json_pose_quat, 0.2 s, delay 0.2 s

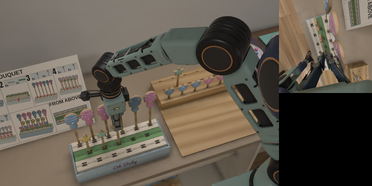R 417 359 201, 2 -1 -100, 100 0 2, 7. Base. Camera -210 452 1095, 62 -18 -76, -32 -95 -3
{"arm": {"position": [0.417, 0.359, 0.201], "rotation": [0.010, 0.706, 0.708, 0.005], "gripper": 0.007}, "base": [0.000, 0.000, 0.000]}

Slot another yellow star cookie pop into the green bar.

{"arm": {"position": [0.415, 0.359, 0.192], "rotation": [0.015, 0.706, 0.708, 0.010], "gripper": 0.005}}
